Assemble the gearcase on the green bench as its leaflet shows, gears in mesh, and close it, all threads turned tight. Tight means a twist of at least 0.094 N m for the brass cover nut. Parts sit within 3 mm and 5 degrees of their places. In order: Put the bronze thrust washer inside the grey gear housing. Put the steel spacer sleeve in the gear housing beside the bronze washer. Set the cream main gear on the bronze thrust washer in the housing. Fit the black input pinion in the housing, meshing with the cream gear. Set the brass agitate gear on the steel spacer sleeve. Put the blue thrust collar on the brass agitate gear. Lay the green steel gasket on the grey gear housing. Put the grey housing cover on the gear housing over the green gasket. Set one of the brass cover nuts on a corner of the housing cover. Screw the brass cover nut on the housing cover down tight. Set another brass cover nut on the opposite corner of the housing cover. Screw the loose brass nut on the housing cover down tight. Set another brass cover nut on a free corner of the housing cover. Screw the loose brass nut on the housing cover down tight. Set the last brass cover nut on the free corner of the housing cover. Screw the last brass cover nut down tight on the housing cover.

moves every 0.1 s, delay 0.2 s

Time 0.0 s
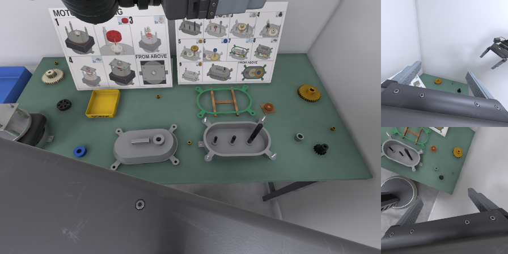C560 R615552281504590543577470556110e637492192 L520525332595507531530516406110e393505327 E516560

hold
B498500496
B494500484
B488500468
R501499497 L501499497 B482501453
R501499495 B477501441
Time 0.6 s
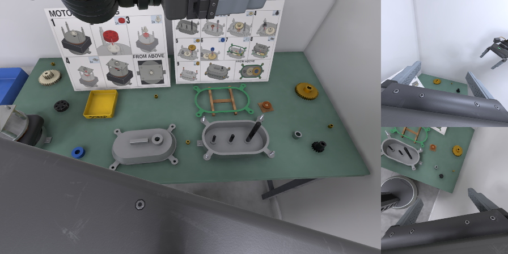C560 R615552280504590543577470556110e637492194 L520526332595507531530516406110e392505325 E516560

B474502432
R500500497 L501499498 B472502427
L500500500 B471502426
B472502431
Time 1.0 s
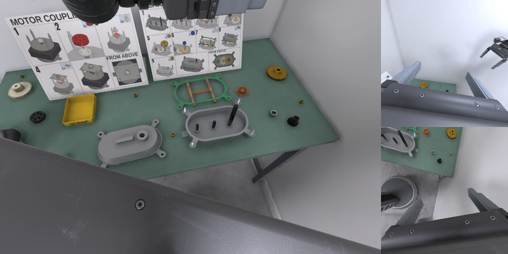C560 R615552280504590543577470556110e636493192 L520525332595507531530516406110e394505327 E516560

B475502436
B479501446
R499500502 B484501460
L498501503 B490501474
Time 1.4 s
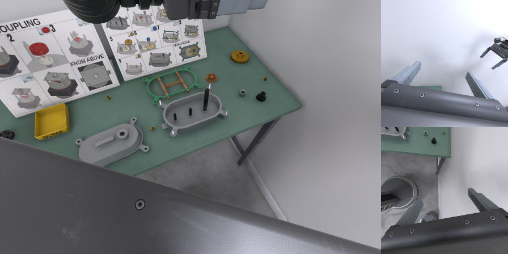C560 R615552280504590543577469556110e637493196 L521525332595507531530516406110e392505327 E516560

hold
R499500504 L498501503
hold
hold
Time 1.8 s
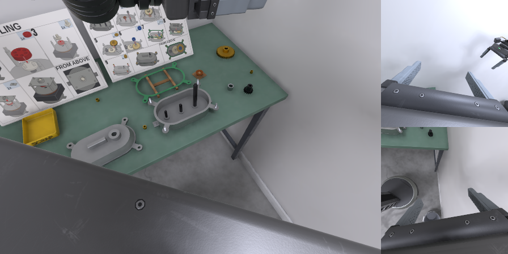C560 R615552280504590544577469556110e637493192 L520525332595507532530516406110e394505328 E516560

hold
R502501499501500501500 L500502500500499501500
R508507503506498505500 L499518514498496504500
R514515509511496510500 L498536530495492508500
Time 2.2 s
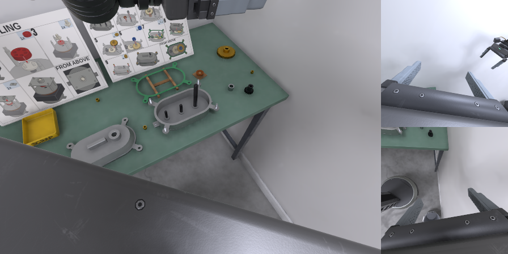C560 R615552281504590543577470556110e637492193 L520525332595507531530516406110e394505327 E516560

R515522516514495513500 L499548539494490511500
R511526523514494514500 L500549540493490512492e514502509
R497525533513494513500e529574521 L498550540493489512500
R484521541512494513500e516546521 L495547538493489511482
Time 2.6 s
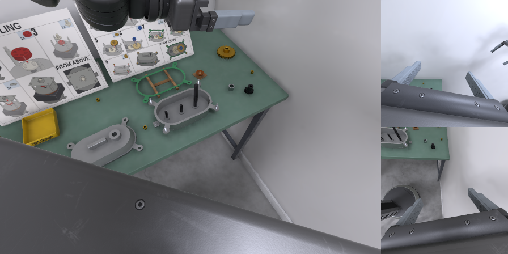C560 R619559286487581557578473556110e652523192 L519542345589521541539513409110e397508331 E516560

R480512536509498511500e509526517 L494539531494491509500
R481504527506500509500e505509512 L494529523495494506500
R484499522504502508500 L497522517496495505500
R486500520503502507500 L499521515497495505500
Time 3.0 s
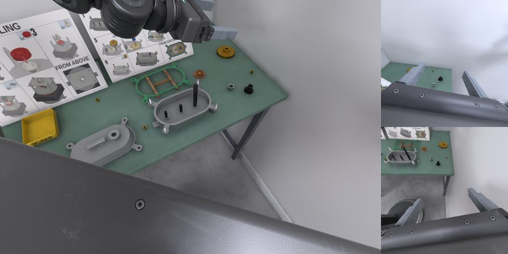C560 R614565298473571565579477557110e656536198 L518556356581534548547511413092e402508333 E516560

R487498519501504508500e494464505 L498525518496494506491
R490496517497507509500e491456509 L496536528494492507500
R492498517492511507500e487443518 L496544535492490508490
R491507520488513503500e481433535 L495550537491489509500
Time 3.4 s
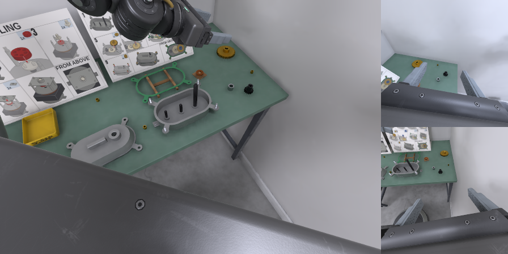C560 R609565306468566568583485553110e655527201 L517565364574543552553510416083e406509336 E516560

R488517523486513499500e476432552 L495549536490489509490
R487524524485513498500 L495549536490489509500
R486527525485514499500 L495549536490489509491
R486528524485514500500 L495549535490490509500
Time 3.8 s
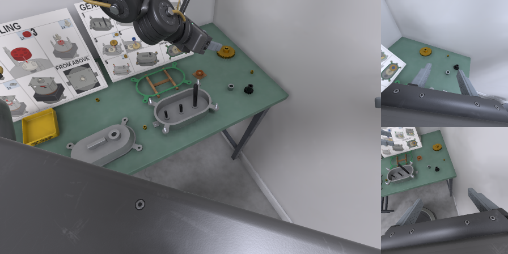C560 R605568314478576561592495540110e648503213 L515584378561557555564507423062e415513341 E516560

R488524520488511500500e476479559 L495549535489490508497
R492514511493506500500e488493534 L495549534489489508500e527530512
L496549532489489507500
L497549530489489507500
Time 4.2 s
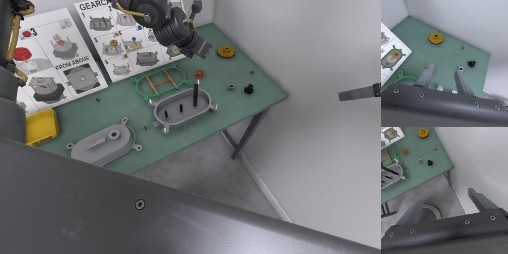C560 R601578322488586549597500524110e637488238 L513604392546571553573503432050e427521346 E516560

R501499498 L497549529489489507500
L496551527489489506500
L496544521491491505500
L498526512
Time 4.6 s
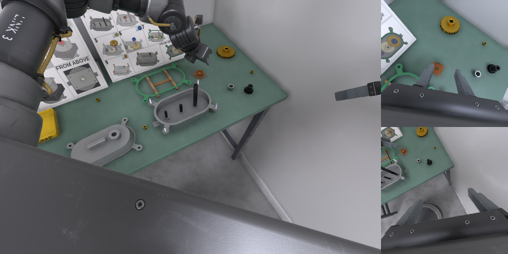C560 R600579322488586549597500524110e636488242 L512624404531583547582501443050e438534350 E516560

hold
hold
hold
hold
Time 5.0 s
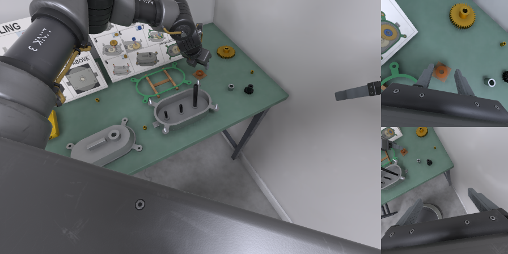C560 R600579322488587549597500524110e636488241 L511633408526587543585500448050e446542350 E516560

hold
hold
R499500501 L500500501
hold
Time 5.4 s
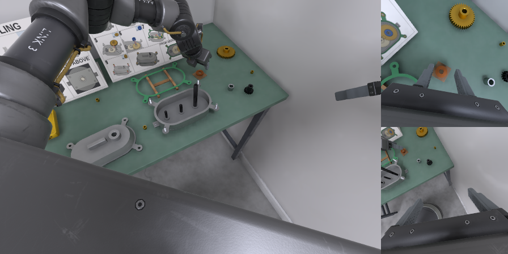C560 R600579322488587549597500524110e636488241 L511633408526586543585500448050e446542350 E516560

hold
hold
L498512501499499500500
L498523501
Re500500500 L498527501e500525500
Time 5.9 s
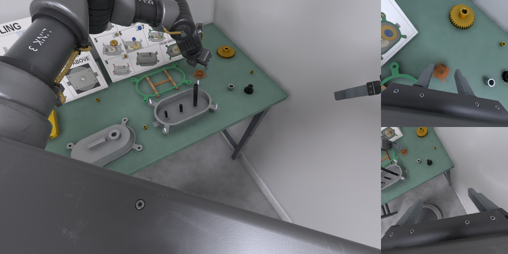C560 R600579322488587549597500524110e636488242 L511633408526586543585500448050e447543350 E516560

R500500500 L499521501
L498513501
L499507500
hold
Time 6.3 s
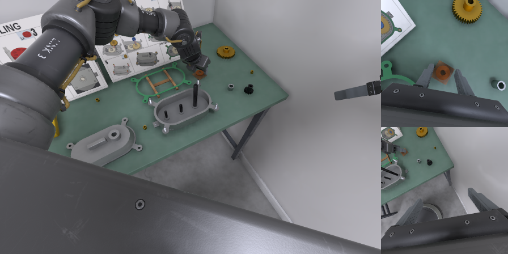C560 R600579322488587549597500524110e636488242 L510642409525587542586500449050e447550350 E516560

hold
hold
L500500500500500500460
L500500500500500500460
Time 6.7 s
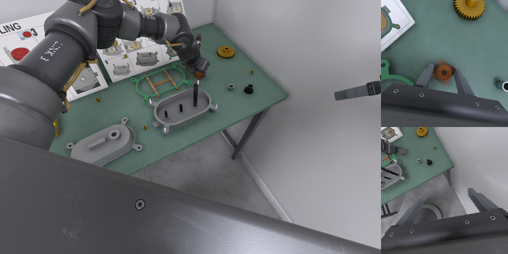C560 R600579322488587549597500524110e636488242 L510643409525587543586500449050e447552350 E516560

L500500499500500500460
hold
L500500500
hold
L500500500500500500460
L500500500500500500465
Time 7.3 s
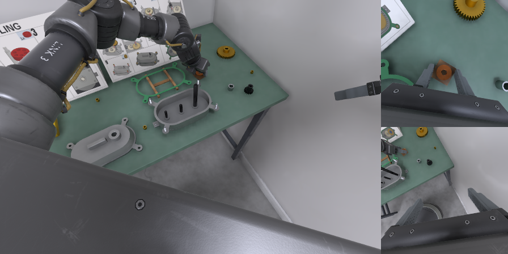C560 R600579322488587549597500524110e636488242 L510643409525587543586500449047e447552350 E516560

hold
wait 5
L500499499
L500499498
hold
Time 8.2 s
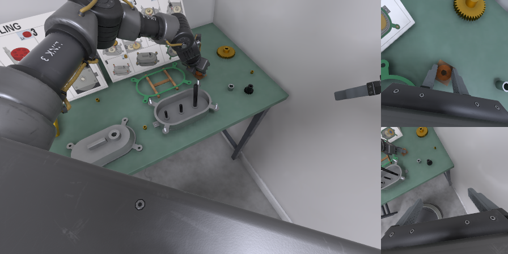C560 R600579322488587549597500524110e636488242 L510644409525587543586500449034e447552350 E516560

hold
hold
L499487500
L496475501
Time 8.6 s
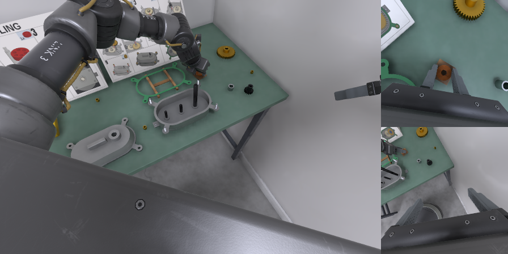C560 R600579322488587549597500524110e636488242 L510643408525587543586500449034e447551350 E516560

L481471504
L464478505
L451482500
L449483489
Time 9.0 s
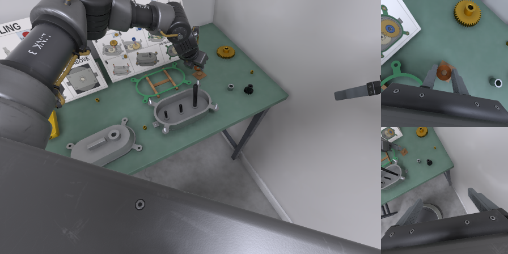C560 R600579322488586549597501524110e636488242 L506635409525587543586500449034e443546351 E516560

L457483472
L468484457e455480491
L482487446e466482491
L492490442e479484493
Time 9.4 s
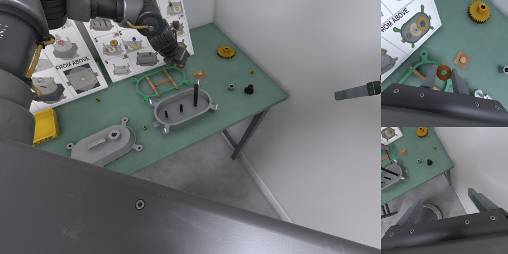C560 R600579322488587549597500524110e637488241 L488628403526587543586500449034e424539349 E516560

L500494441
L505497441
L509500440
L512503441
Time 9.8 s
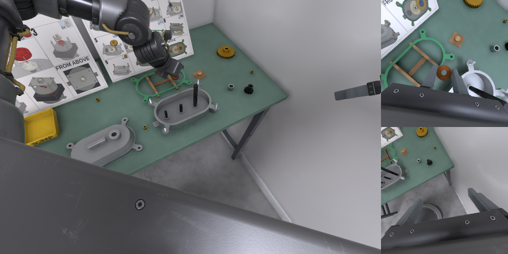C560 R600579322488587549597500524110e636488242 L485625381526587543586500449034e414533346 E516560

L514510444e534500507
L514517450e541506508
L509514469e528505505
L504507487e513503502
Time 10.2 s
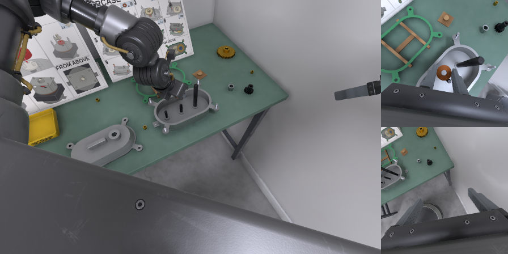C560 R600579322488587549597500524110e636488242 L490627359526587543586500449034e421532348 E516560

Le502500500
hold
hold
L499503501
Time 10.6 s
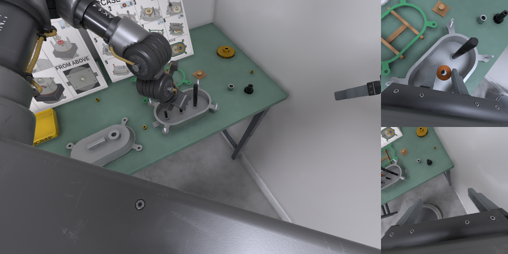C560 R600579322488587549597500524110e636488242 L491630353526587543586500449034e429534349 E516560

L499507503
L498509503
L499510502
L499518500
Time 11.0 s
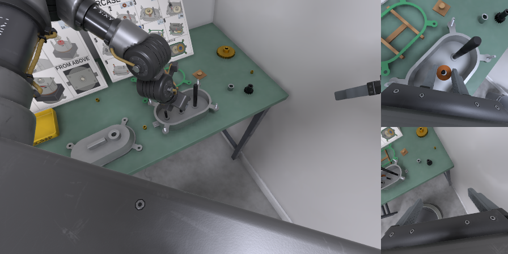C560 R600579322488586549597500524110e636488242 L491631354525587543586500449034e428535349 E516560

L500527499
L500526500
L500518500
L499509500
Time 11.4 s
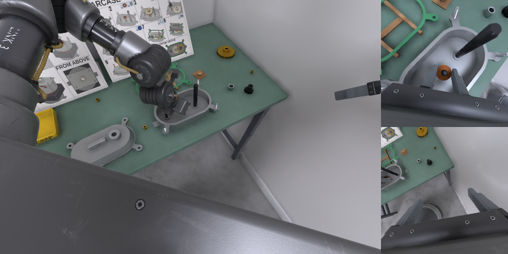C560 R600579322488586549597500524110e636488242 L491639354525587543586500449034e428542350 E516560

hold
hold
hold
hold
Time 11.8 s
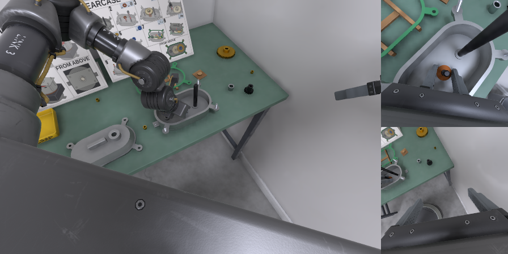C560 R600579322488586549597500524110e636488242 L491642354526587543586500449034e427547350 E516560

L500500500500500500511
hold
hold
hold
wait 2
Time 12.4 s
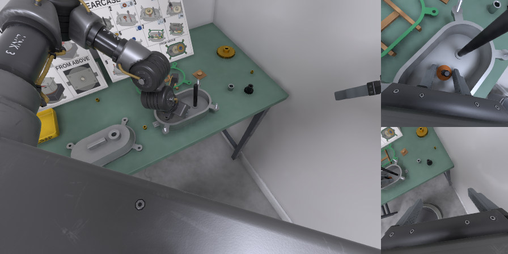C560 R600579322488587549597500524110e636488242 L491642354526587543586500449045e427547350 E516560

L500500500
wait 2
L497489494e502488500
L493476488e502476499
L492461483e507461498
L496456481e514454496
L514456485e532451495
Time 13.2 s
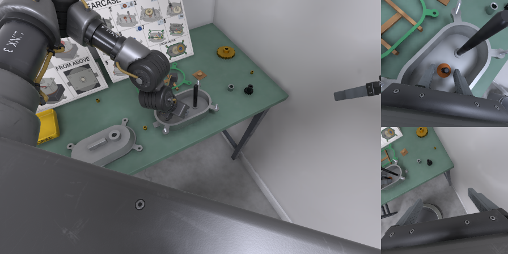C560 R600579322488586549597500524110e637488242 L490639351526587543586500449045e427543350 E516560

L534465489e548460494
L550478497e557473493
L557489505500500500497e553487493
L558498512
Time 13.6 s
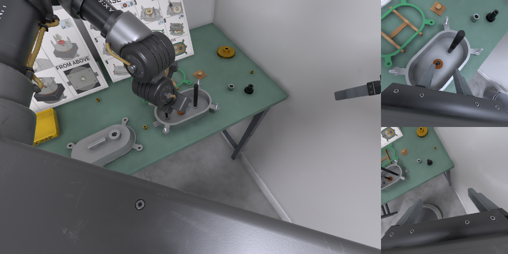C560 R600579323488586549597500524110e637488242 L494623346526587543586500449045e438526348 E516560

L556503517500501500496
L552508523
L550510528
L546512535501500499500e525517497
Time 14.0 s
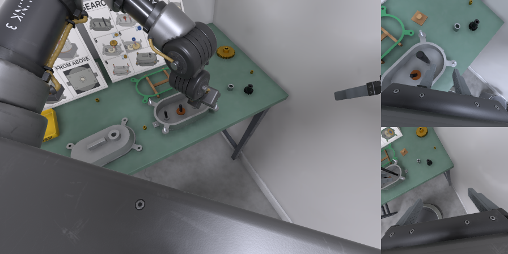C560 R600579322488587549597500524110e636488242 L519621351525587543586500448041e459526346 E516560

L542514540
L535514545
L528515549
L521514554
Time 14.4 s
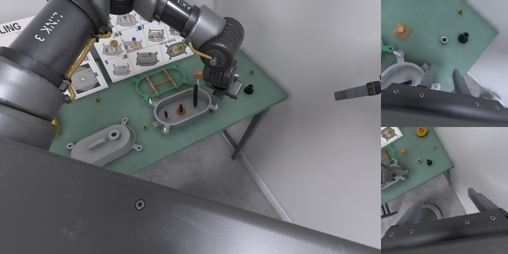C560 R600579322488587549597500524110e636488242 L534625363525587543586500448041e467531345 E516560

L515513552501501499500
L508508537
hold
L499500503
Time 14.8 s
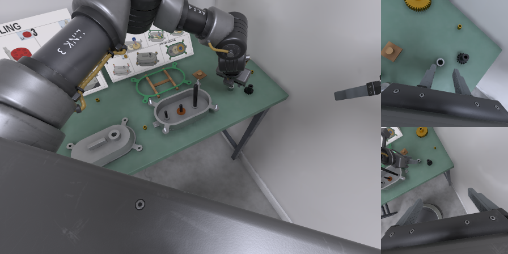C560 R600579322488587549597500524110e636488242 L544631382526587543586500448041e473540344 E516560

hold
hold
hold
L500501501
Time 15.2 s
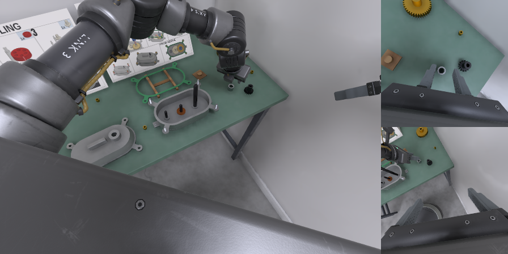C560 R600579322488586549597500524110e636488242 L544631386526586543585500448041e473541344 E516560

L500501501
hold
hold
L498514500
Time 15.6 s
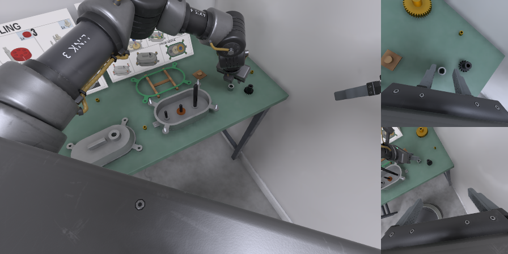C560 R600579322488587549597500524110e636488242 L544632386526586543585500448041e473542344 E516560

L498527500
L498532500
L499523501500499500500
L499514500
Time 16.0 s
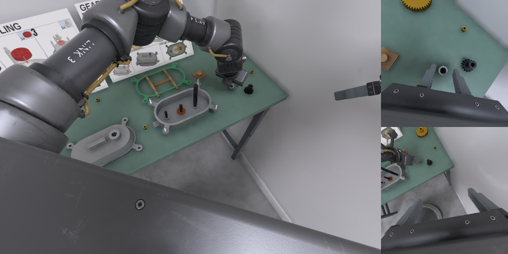C560 R600579322488587549597500524110e636488242 L544640386526586543585500448041e474547344 E516560

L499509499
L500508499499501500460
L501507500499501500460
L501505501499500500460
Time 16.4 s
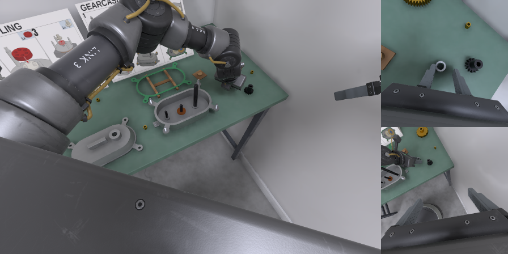C560 R600579323488586549597500524110e637488242 L544642387526586545586501449041e475550345 E516560

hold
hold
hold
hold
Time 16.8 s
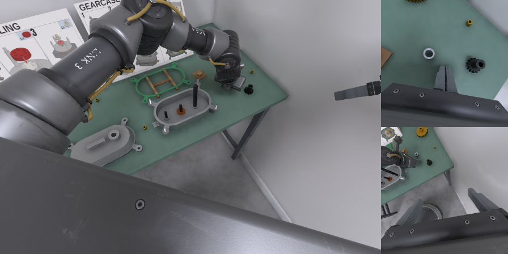C560 R600579322488587549597500524110e636488242 L544644387526586543586500448000e475551344 E516560

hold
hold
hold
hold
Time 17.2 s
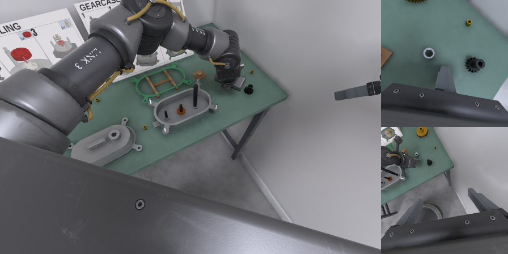C560 R600579322488587549597500524110e636488241 L544644386526586543586500448000e475551344 E516560

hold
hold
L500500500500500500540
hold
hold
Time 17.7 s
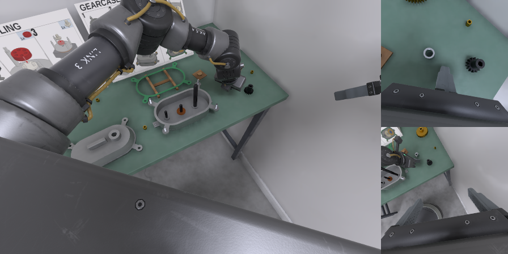C560 R600579322488587549597500524110e636488242 L544644387526586543586500448000e475551344 E516560

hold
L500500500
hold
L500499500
